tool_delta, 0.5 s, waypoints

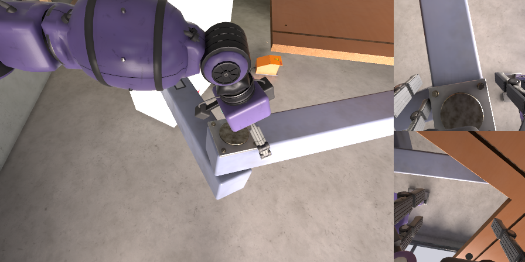R 481 152 299, 0 100 0, 99 0 15, 128. L 138 383 287, 39 91 10, 26 0 -96, 128. Camera 1149, 0 79 61, 100 0 0

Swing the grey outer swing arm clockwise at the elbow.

R500500500 L529501438499475500500
